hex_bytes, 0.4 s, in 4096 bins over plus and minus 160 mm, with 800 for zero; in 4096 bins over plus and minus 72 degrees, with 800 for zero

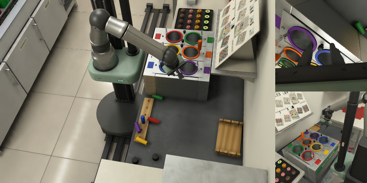R 80 1260 1062, 20 91 35, -85 34 -41, 40. Base. Camera 1501, -9 80 60, 99 11 0

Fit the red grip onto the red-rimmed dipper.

A57D0A80172692555EA28800800800
